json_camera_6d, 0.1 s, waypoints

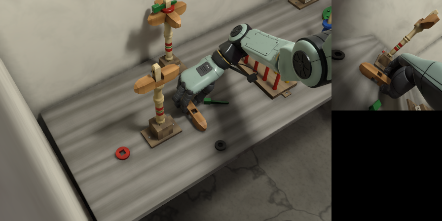R 73 -19 1122, -24 60 76, -85 25 -47, 21, tips 19 36 148, 31 76 150, 8 77 150, -13 49 71. Camera 925, -4 -59 -81
{"arm": {"position": [0.073, -0.019, 1.122], "rotation": [0.469, 0.760, -0.451, -0.849, 0.247, -0.467], "gripper": 0.021, "thumb": [0.019, 0.036, 0.148], "index": [0.031, 0.076, 0.150], "middle": [0.008, 0.077, 0.150], "ring": [-0.013, 0.049, 0.071]}}

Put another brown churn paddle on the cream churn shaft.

{"arm": {"position": [0.075, -0.050, 1.090], "rotation": [0.469, 0.760, -0.450, -0.849, 0.247, -0.467], "gripper": 0.007, "thumb": [0.022, 0.052, 0.144], "index": [0.030, 0.068, 0.147], "middle": [0.008, 0.070, 0.147], "ring": [-0.013, 0.050, 0.068]}}
